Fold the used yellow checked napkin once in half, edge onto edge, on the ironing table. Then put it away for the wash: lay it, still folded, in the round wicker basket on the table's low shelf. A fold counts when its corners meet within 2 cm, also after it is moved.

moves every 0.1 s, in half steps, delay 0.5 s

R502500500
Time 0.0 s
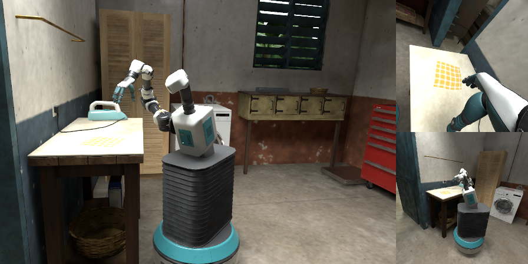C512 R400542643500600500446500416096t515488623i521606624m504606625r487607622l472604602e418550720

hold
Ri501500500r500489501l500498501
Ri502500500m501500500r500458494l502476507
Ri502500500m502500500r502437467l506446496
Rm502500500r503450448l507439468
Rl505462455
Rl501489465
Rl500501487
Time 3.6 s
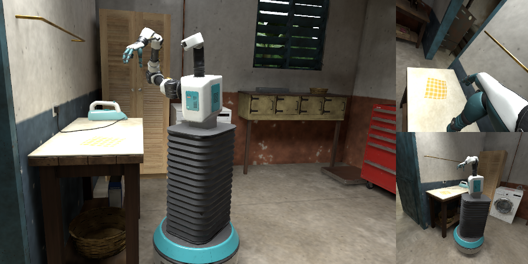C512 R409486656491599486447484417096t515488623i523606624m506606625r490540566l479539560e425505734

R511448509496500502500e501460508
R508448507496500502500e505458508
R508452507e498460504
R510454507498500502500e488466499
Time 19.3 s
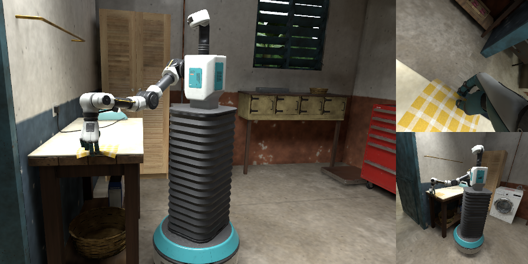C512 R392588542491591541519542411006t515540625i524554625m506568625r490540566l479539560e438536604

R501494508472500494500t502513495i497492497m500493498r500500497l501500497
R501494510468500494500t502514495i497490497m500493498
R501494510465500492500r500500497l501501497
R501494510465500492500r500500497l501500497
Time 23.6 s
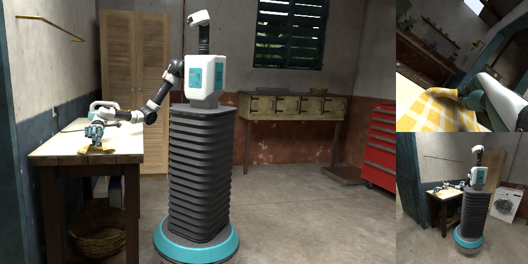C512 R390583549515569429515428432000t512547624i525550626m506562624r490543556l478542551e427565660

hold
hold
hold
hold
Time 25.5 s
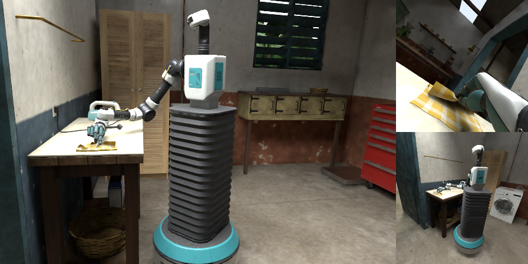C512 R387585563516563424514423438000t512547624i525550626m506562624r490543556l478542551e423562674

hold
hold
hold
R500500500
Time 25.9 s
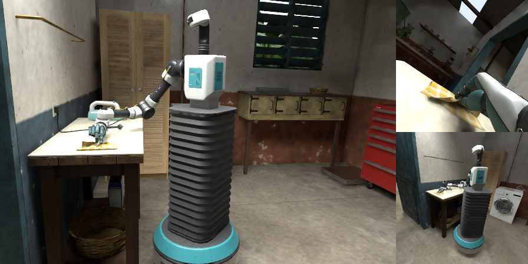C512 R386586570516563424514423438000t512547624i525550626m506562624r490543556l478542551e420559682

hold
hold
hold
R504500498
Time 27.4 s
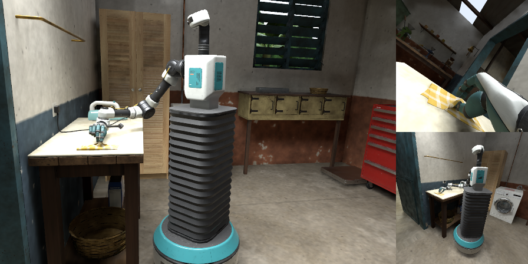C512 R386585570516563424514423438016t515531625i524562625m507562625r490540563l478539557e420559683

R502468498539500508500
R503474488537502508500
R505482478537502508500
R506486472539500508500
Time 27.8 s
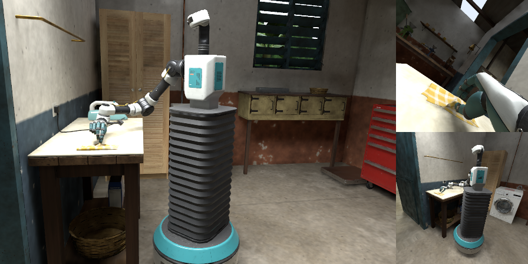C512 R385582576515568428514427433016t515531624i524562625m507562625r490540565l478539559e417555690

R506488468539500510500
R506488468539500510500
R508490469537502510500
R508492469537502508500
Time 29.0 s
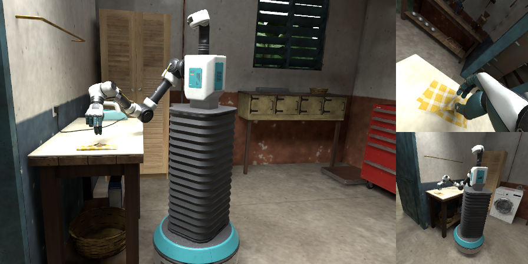C512 R386572569502600493521492403016t515531624i524562625m507562625r490540566l479539560e423560650

hold
R504504502498500500500t500489500i500512500m500512500
R510506505496500500500
R521512513490500499500
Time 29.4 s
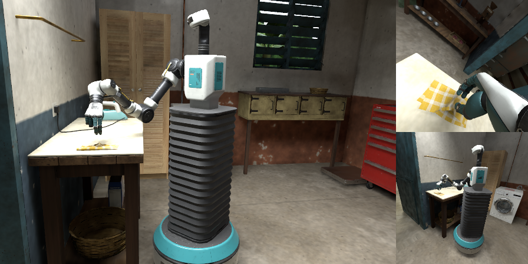C512 R386572568500600500521500402016t515531624i524562625m507562625r490540566l479539560e425559644

R533518520482500497500t500496500
R542526525478500495500
R546528527478500495500
R544530525478500495500
R540536524480500495500
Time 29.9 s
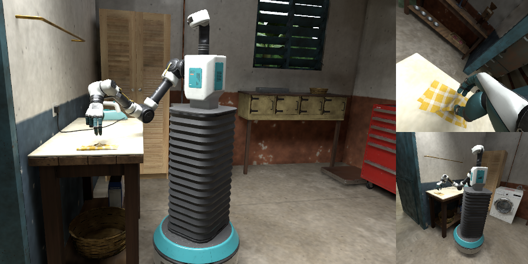C512 R387572568500600499521499402033t515523625i524571626m507571625r490540566l479539560e425560645

R531540518486500495500
R521538511492500497500
R512532503
R506522502
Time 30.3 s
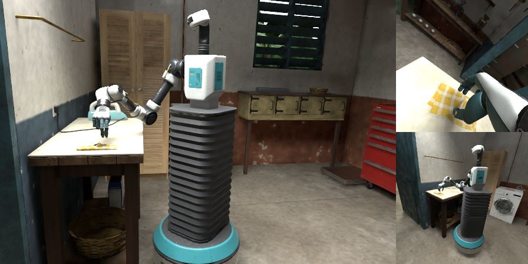C512 R394576572503599486521485403039t515520625i524574625m507574625r490540566l479539560e428565660

R504512500
hold
hold
hold
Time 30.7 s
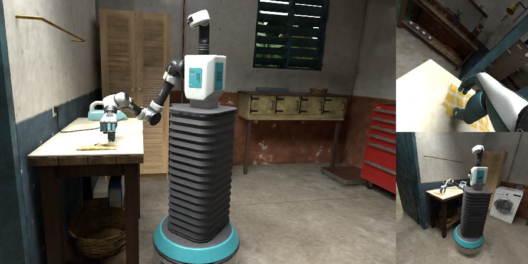C512 R400583575505597475520475405039t515520625i524574625m507574625r490540566l479539560e432568672

R504504500
R506508500
R506512500
R504510500
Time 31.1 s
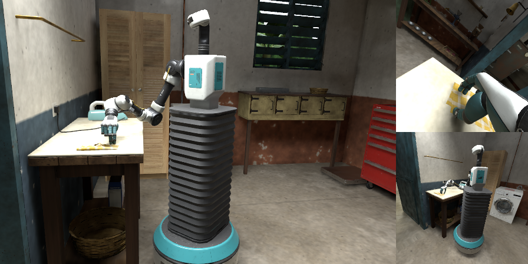C512 R401586576506597475520474405039t515520625i524574625m507574625r490540566l479539560e433568673

R504510500
hold
R502508500
R502506500t502499500
hold
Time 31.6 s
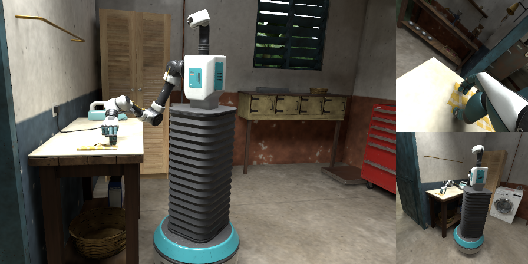C512 R401587576505597475520474406039t514520624i524574625m507574625r490540566l479539560e434569673

R506506500498500500500
R512506499t502499500
R518506501
R518506501t503499501
R516506499
R512506499t503498501
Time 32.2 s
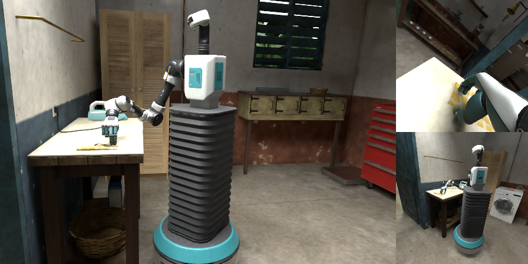C512 R402587576505597475520475405039t514520624i524574625m507574625r490540566l479539560e435569673

R508506499
Rt503497500
hold
hold
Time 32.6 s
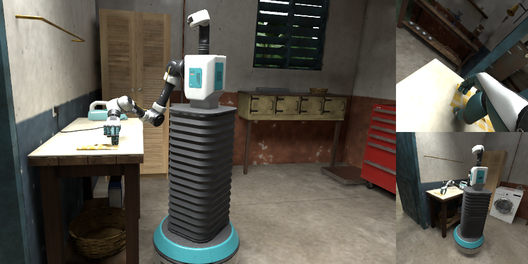C512 R404587576505597474521474406038t514521624i524574625m507574625r490540566l479539560e437570673

R504506500t502494501i500502500m500502500
R506506500
R510506501t502493501
R512506501
R514508501t502494500
R514506501t502494500
R508494499502500500500
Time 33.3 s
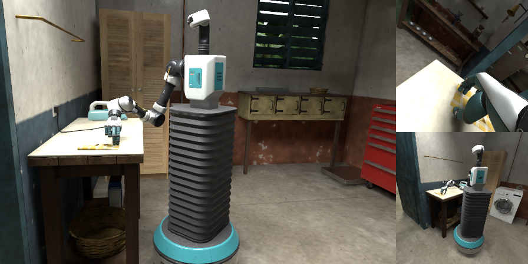C512 R405587575505596474521474406039t515520624i524574625m507575625r490540566l479539560e438570673

R496480494506502500500
R473468480516506503500t501498500
R454466469524508504500t499503500
R439476462528510504500t498504500
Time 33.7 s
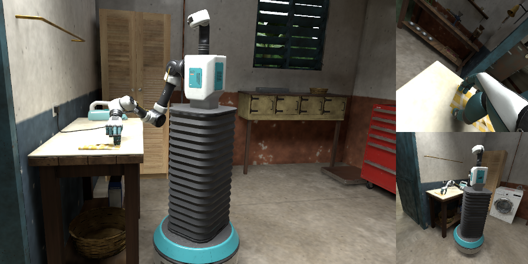C512 R407586575505596474521474406044t515517624i524576625m507576625r490540566l479539560e440571673

R434490466528512504500
R442506474522510505500t499502500
R455514481516508503500
R473518490t500501500
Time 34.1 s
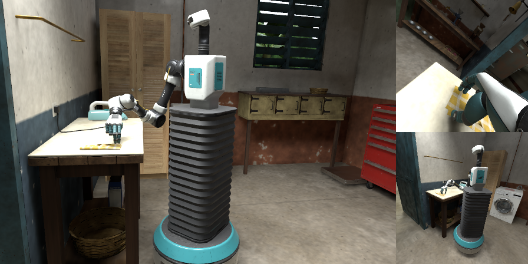C512 R405583575504598479519478404048t517513625i524576625m507576625r490540566l479539560e438571668

R486514493504502502500
R496510498
hold
hold
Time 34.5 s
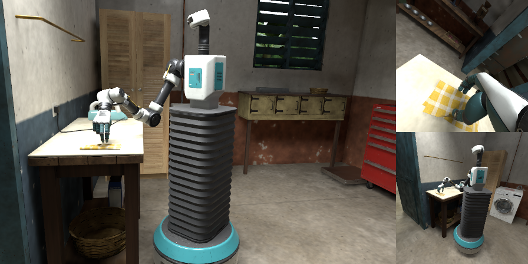C512 R392581568501600498512498401044t515517625i524576625m507576625r490540566l479539560e433565647

R502502500t500497500i500504500m500504500
R504508502500498502500
R506516504500496502500t500497500
R508522503500494502500
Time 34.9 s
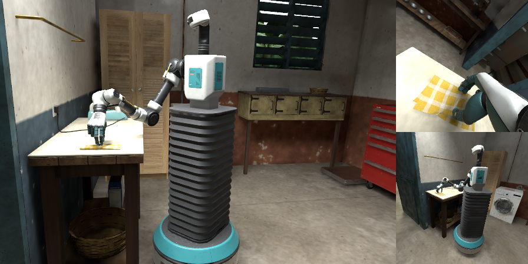C512 R389583567501600501511501401044t515517625i524576625m507576625r490540566l479539560e432564645

R508522503500494500500
R506518502
R502514500500498500500
R502510500
R502510500
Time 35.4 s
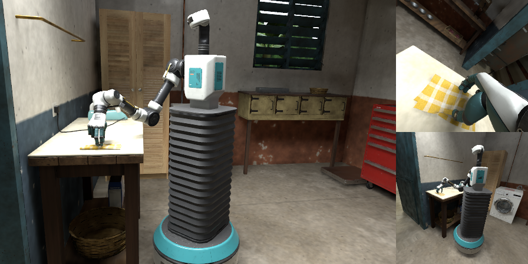C512 R389585568499600501513501401050t515514625i524580625m507580625r490540566l479539560e433565646

R502510500
R502512500
hold
hold
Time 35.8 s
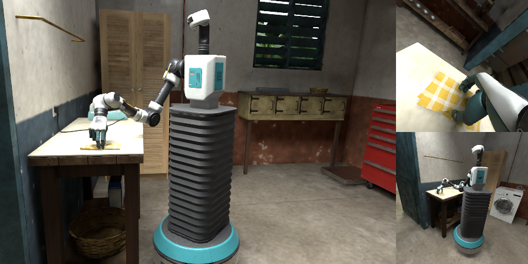C512 R390588568500600501515501401051t515514625i524580625m507580625r490540566l479539560e434565647

R502510502t500506500i500495500m500495500
hold
Ri500495500
Rt500505500i500495500m500495500
Rt500505500i500495500
Rt500505500i500495500m500496500
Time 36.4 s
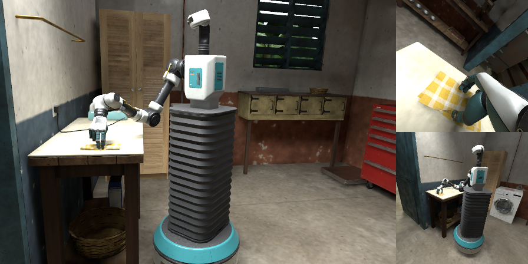C512 R390588568499600500515500401050t515514625i524579625m507579625r490540566l479539560e434565647

Rt500505500i500495500m500495500
Rt500506500i500495500
Ri500495500m500495500
Rt500506499i500495500m500495500
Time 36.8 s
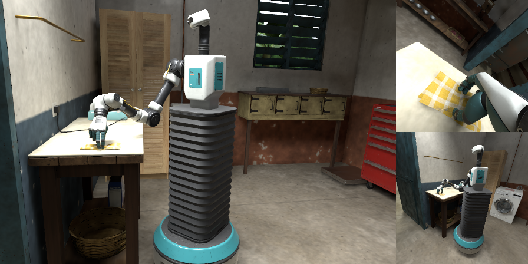C512 R390588568499600500515500401042t515518625i524575625m507574625r490540566l479539560e434565647

Rt500507499i500495500m500495500
Ri500495500m500495500
Rt500504500i500495500m500495500
Rt500503500i500495500m500495500
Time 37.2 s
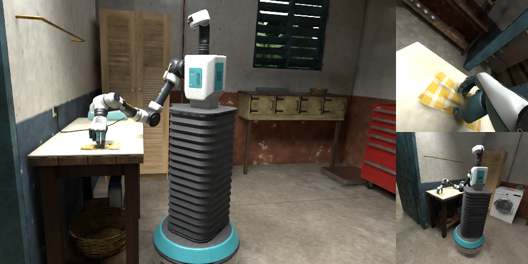C512 R390588568499600500515500401033t515521625i524570625m507568625r490540566l479539560e434565647

Rt500504500i500495500m500495500
R502512502t500504500i500495500m500495500
Rt500504500i500495500m500495500
Rt500504500i500495500m500495500
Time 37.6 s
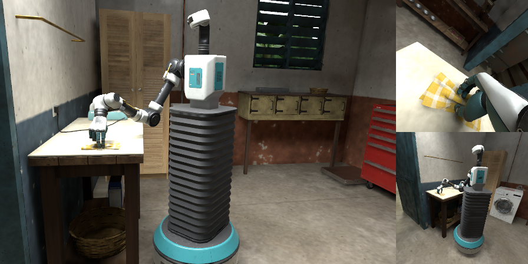C512 R390588568499600500515500401020t515528624i524564625m507562625r490540566l479539560e434565647

Rt500505500i500495500m500495500
Rt500505500i500495500m500495500
R502510502t500506500i500495500m500495500
Rt500507500i500495499
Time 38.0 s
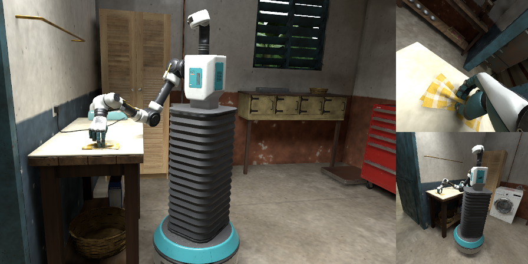C512 R390588568499600500515500401010t515531624i524558625m507556625r490540566l479539560e434565647

Rt501506498i499497499m499497499
Rt501513496i498495498m499494497r500500498l500500498
Rt502517494i497493497m499492496r500500497l500500497
Rl501500497
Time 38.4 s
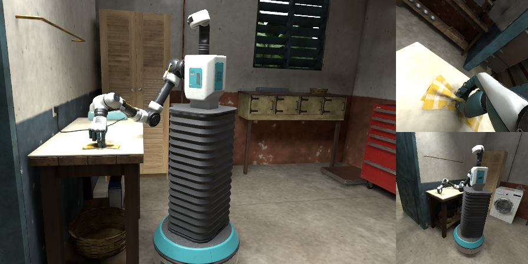C512 R390588568499600500515500401002t515534625i524552626m507550625r490540566l479539560e434565647

Rr500500497l501500497
Rr500500497
Rr500500497l500500498
Rr500500497l500500498
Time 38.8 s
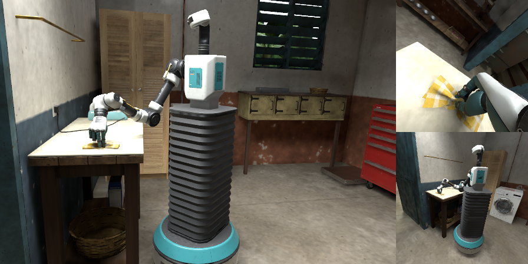C512 R390588568499600500515500401000t514535625i524548625m507549626r490540566l479539559e434565646

Rl500500498
Rr500501497l500501498
hold
Rl500501499
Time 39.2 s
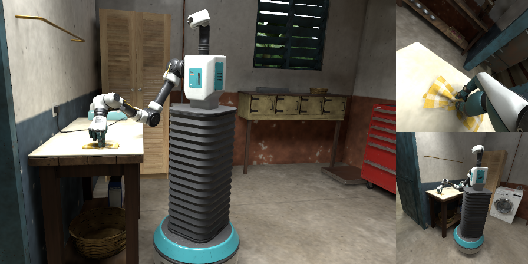C512 R390588568499600500515500401000t515535625i523547625m508549626r490540562l479539555e434565646

Rr499501499l500501499
hold
Rr499501499l500501499
Rr500501499
hold
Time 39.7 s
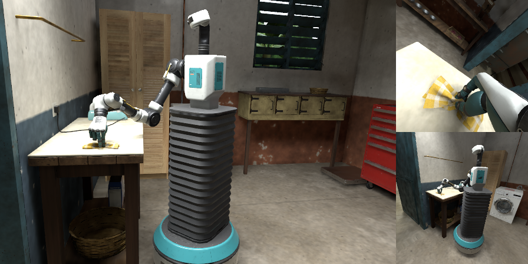C512 R390588568499600500515500401000t515535625i523547625m508549626r490542557l478541551e434565646

Rr500501499
hold
R502500500500500500500
R502496500
R502490502
R502468502
R502446502
R502432500
R502432500
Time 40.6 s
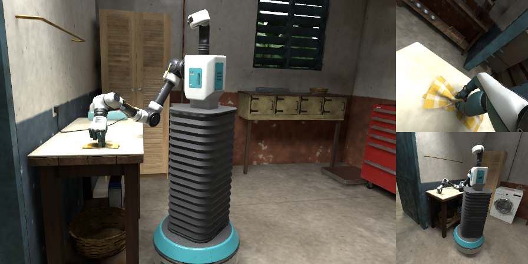C512 R390588568499600500515500401000t514535625i523547624m508549626r490543556l478542551e434565646

R502438498502500498500
R502448500
R502462500
R502476500
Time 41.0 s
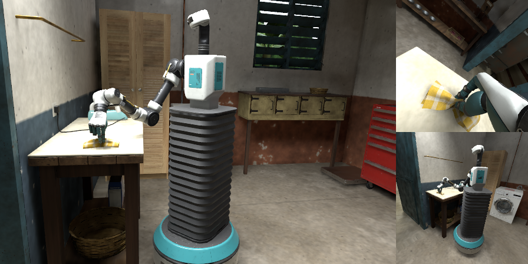C512 R390581568499600500515500401000t514535625i523547624m508549626r490543556l478542551e432564646

hold
hold
hold
hold
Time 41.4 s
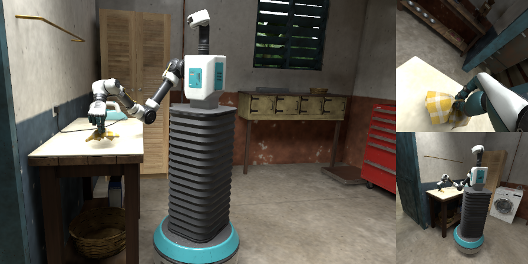C512 R390569568500600501515501401000t514535625i523547624m508549626r490543556l478542551e428561643

hold
R502500500
hold
hold
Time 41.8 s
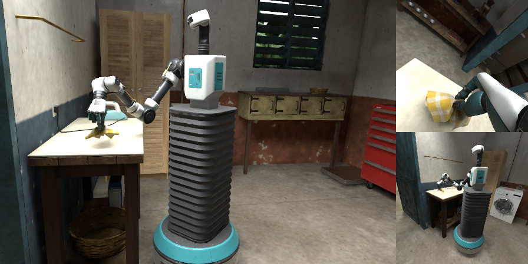C512 R390567568500600501515501401000t514535625i523547624m508549626r490543556l478542551e427560642

hold
hold
hold
hold
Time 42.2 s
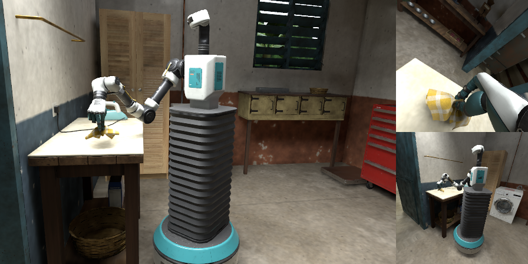C512 R390567568500600501515501401000t514535625i523547624m508549626r490543556l478542551e427560642

hold
hold
hold
R506498506500496502500
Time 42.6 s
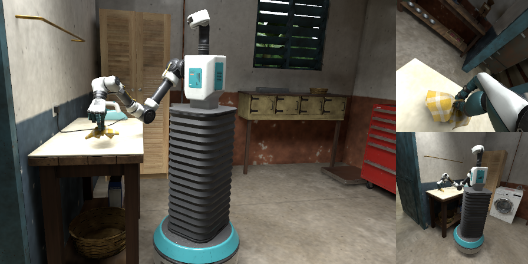C512 R390567568500600501515501401000t514535625i523547624m508549626r490543556l478542551e427560642

R511494513498490502500
R520486525498478500500
R526480536498470500500
R533478544500462500500
R537480548500460500500
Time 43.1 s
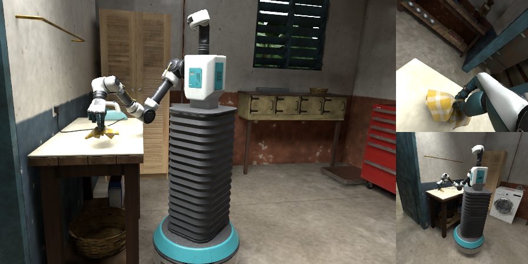C512 R390567568500600501515501401000t514535625i523547624m508549626r490543556l478542551e427560642

R537482550500458498500
R537484552500458498500
R537486552500456498500
R539490552500456498500
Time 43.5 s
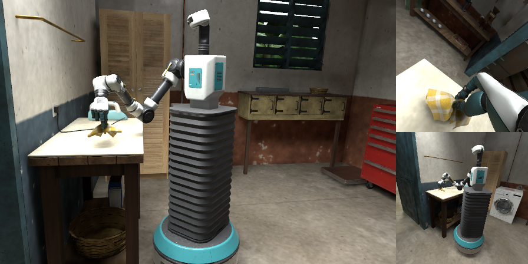C512 R393564572499600500528500404000t514535625i523547625m508549626r490543556l478542551e424560646

R539492552500458498500
R539494552500458498500
R541494553498458496500
R541496553498458494500
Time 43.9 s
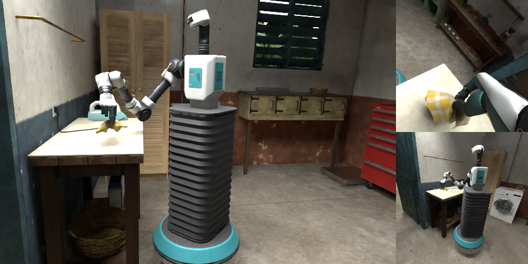C512 R399561582499600499553500415000t514535625i523547624m508549626r490543556l478542551e418558656

R541500553499458492500
R541502553499458492500
R543504553499458490500
R546506555499460488500
